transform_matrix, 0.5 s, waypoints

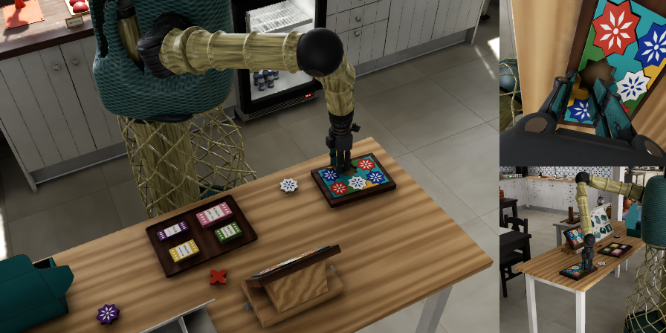R 604 -75 824, 6 -9 -99, 58 -80 11, 33. Base. Camera 758 -1415 2134, -25 67 -70, 95 29 -6
matrix: 0.810 0.584 0.060 0.604 0.587 -0.805 -0.089 -0.075 -0.004 0.107 -0.994 0.824; gripper: 0.033
base: 0.000 0.000 0.000

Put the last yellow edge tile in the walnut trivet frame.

matrix: 0.809 0.584 0.062 0.604 0.587 -0.805 -0.082 -0.075 0.002 0.103 -0.995 0.824; gripper: 0.048
